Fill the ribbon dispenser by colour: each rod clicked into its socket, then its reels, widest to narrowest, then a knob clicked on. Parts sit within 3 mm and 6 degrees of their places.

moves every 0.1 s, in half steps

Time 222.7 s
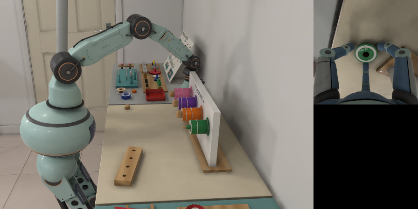C523 R547680677500600501509501400062t500462646i534519646m466520646e482570646

Rt500504500i496498500m504497500
Rt500504500i496498500m504497500
Rt500504500i496498500m504497500
Rt500504500i496498500m501500500
Ri495497499m505497499
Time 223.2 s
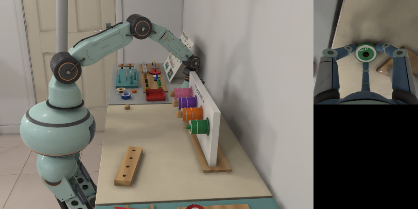C523 R547680677500600501509501400054t500466647i530518647m469518647e482570646

Rt500507498i490494497m511494497
Rt500511496i485491494m517490494
Rm516491494
hold
Ri486492495
Rt500511497m515492495
hold
R500496500
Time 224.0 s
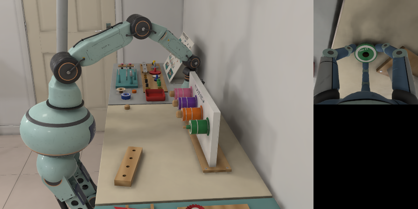C523 R547680677500600501509501400051t500467646i529517646m471517646e482570646

R502482503499502498500
R506462506501506494500
R520430513508516483500
R532400517512526471500
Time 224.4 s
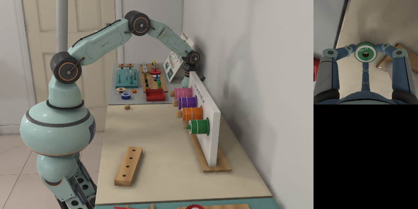C523 R550672679506600503503503400051t500467646i529517646m471517646e479564645

R536380512516534466500
R537376502521538463500
R535374485525538460500
R528374470526536459500
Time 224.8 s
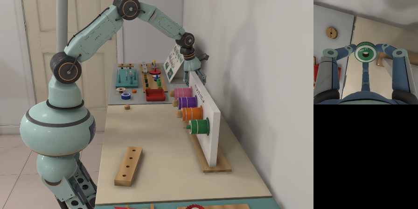C523 R558645679535593512479521404051t500467646i529517646m471517646e468545639

R520376454528534458500
R513386442529532460500
R502400432528526463500
R494412423527520464500
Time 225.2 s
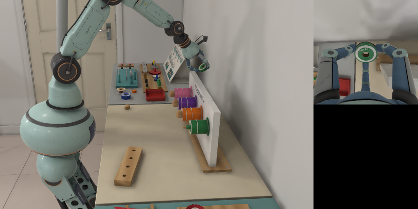C523 R562619667564574520469549419051t500467646i529517646m471517646e452530628

R480424413525514465500
R464434400525508465500
R449454390521502465500
R433476388516496469500
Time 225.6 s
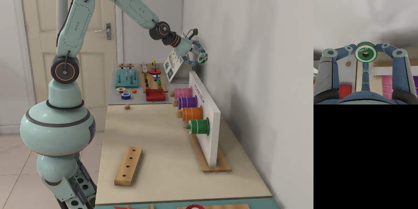C523 R555604647582550527480570431051t500467646i529517646m471517646e435521617

R423500391509492473500
R419520395501488476500
R421536399495486477500
R422546398490486478500
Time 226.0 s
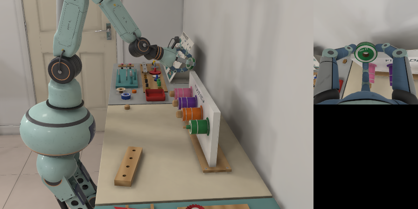C523 R537607624587533536500574433051t500467646i529517646m471517646e429519610

R431550392485490476500
R444552386478494474500
R458554382474498471500
R469554377470502472500
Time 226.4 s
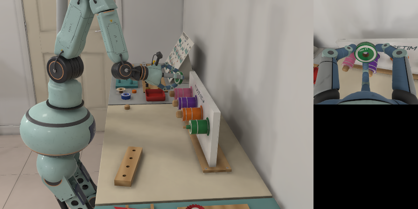C523 R524617600590521537517562424051t500467646i529517646m471517646e441524596

R476556373467506471500
R481556374466512472500
R483560378462514474500
R485564381460516475500
